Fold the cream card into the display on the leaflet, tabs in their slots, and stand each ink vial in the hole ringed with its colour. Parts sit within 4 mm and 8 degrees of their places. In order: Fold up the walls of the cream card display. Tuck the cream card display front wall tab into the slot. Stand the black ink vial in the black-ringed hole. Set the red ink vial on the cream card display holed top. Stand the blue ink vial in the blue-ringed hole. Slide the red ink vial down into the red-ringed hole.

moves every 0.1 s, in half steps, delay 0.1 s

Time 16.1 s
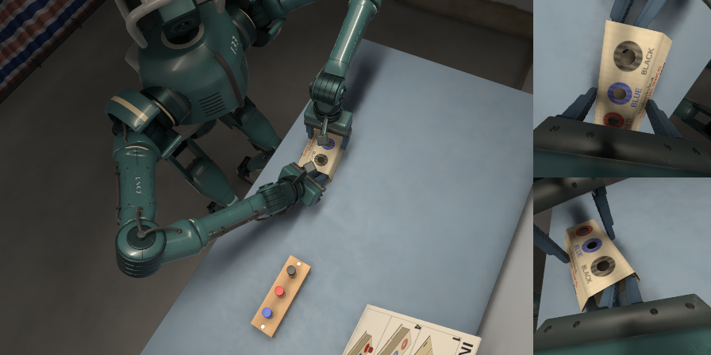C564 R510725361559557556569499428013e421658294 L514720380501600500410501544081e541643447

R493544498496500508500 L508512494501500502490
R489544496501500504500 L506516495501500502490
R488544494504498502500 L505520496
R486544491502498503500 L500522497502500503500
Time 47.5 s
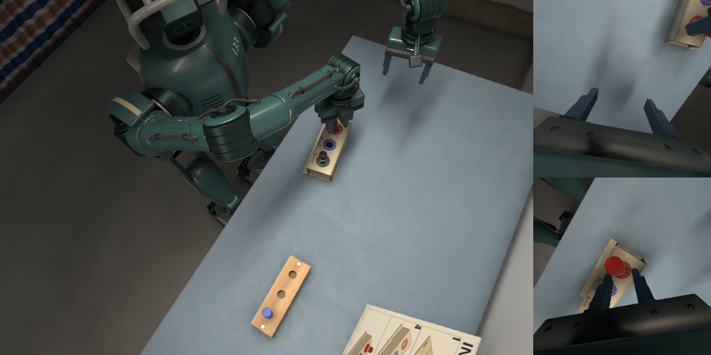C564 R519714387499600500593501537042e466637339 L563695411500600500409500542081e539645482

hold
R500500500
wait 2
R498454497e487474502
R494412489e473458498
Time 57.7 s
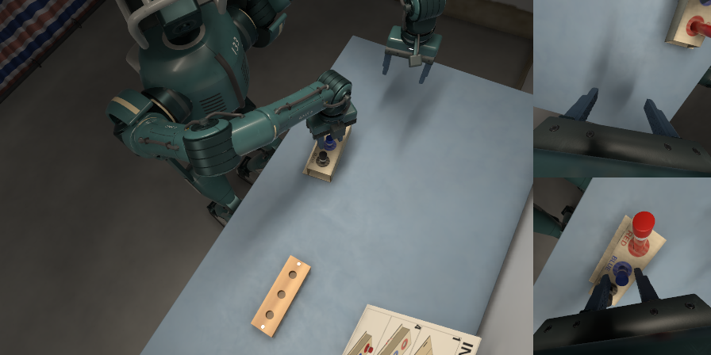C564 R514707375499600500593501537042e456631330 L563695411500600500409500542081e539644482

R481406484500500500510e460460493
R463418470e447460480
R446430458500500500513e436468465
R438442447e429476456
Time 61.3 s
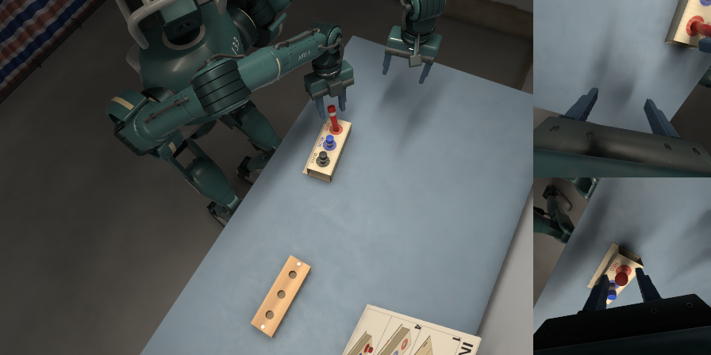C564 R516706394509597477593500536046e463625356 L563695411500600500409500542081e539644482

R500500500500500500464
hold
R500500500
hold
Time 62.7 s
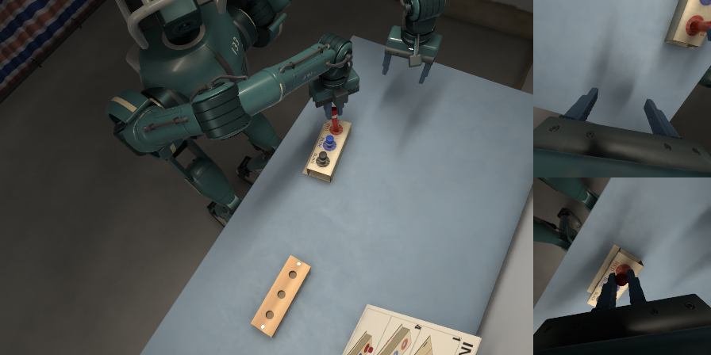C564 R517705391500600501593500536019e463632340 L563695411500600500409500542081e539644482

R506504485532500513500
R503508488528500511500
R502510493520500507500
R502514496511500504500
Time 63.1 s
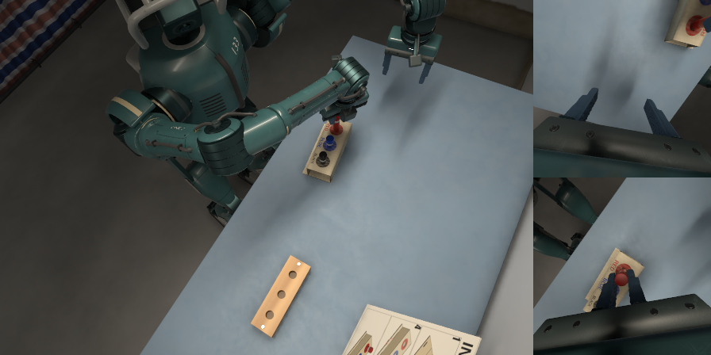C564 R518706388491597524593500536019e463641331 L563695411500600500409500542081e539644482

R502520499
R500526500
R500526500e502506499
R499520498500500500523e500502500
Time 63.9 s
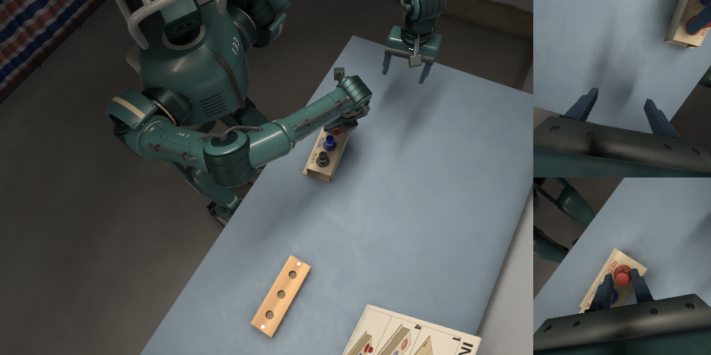C564 R518713388490596527593500536041e464644330 L563695411500600500409500542081e539644482

hold
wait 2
R500458500
R499418496500500500504
R490406483498500497500
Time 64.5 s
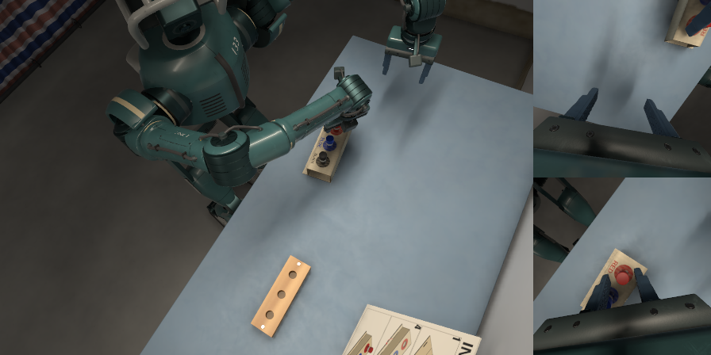C564 R518707388490596527593500536042e463641330 L563695411500600500409500542081e539644482

R478418467493500498510e462450486
R462438446490500497500e451450474
R451456432486500495509
R445468424484500495500
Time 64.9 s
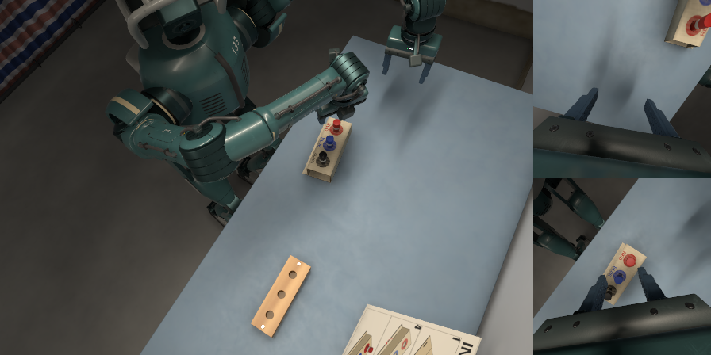C564 R512691379492597521593499536058e452631325 L563695411500600500409500542081e539644482

R444470422482500496509
R444470422484500495500e428472464
R444470422484500495509e425474466
R443470420482500496500e424482469
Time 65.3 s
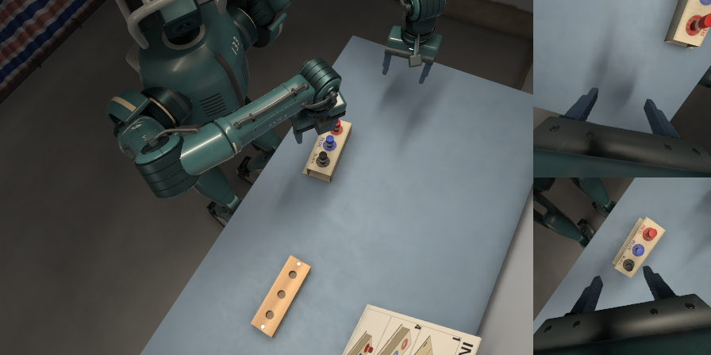C564 R500684362497600509593499536075e436625316 L563695411500600500409500542081e539644482

R448472427485500496500e430488473
R468482454490500497500
hold
hold
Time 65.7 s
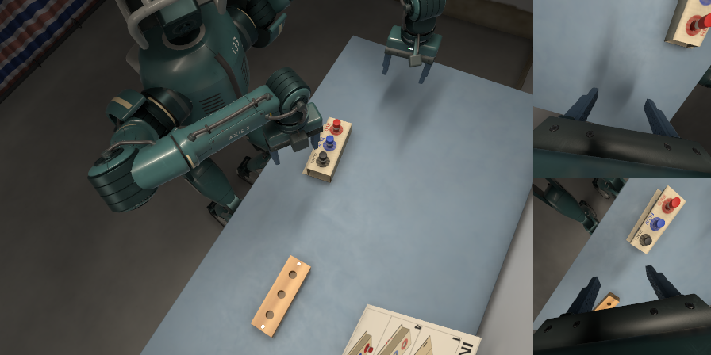C564 R491679350500600500593500536080e426623312 L563695411500600500409500542081e539644482

R501502502
hold
hold
hold
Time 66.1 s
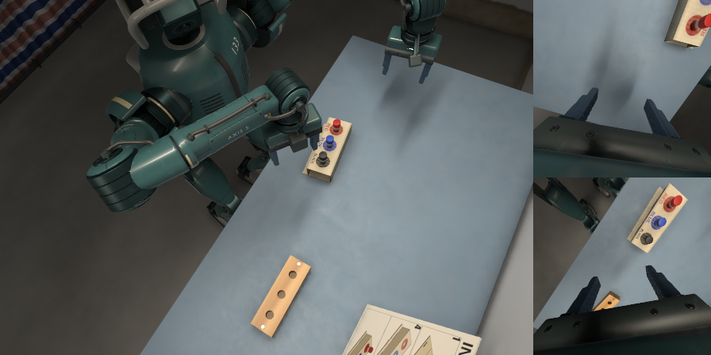C564 R491680350500600500593500536080e426623312 L563695411500600500409500542081e539644482

hold
hold
hold
hold
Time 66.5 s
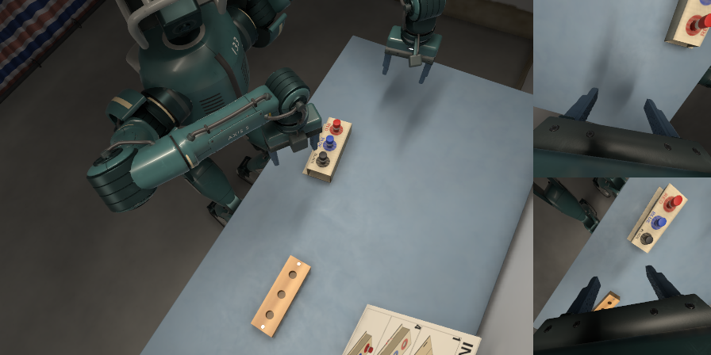C564 R492680350500600500593500536080e426623312 L563695411500600500409500542081e539644482

hold
hold
hold
hold
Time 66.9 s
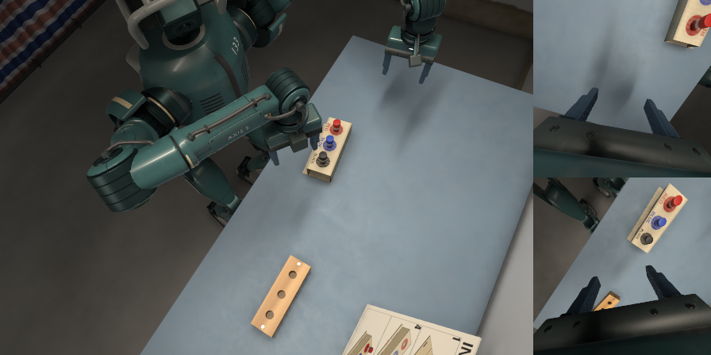C564 R492680350500600500593500536080e426623312 L563695411500600500409500542081e539644482

done
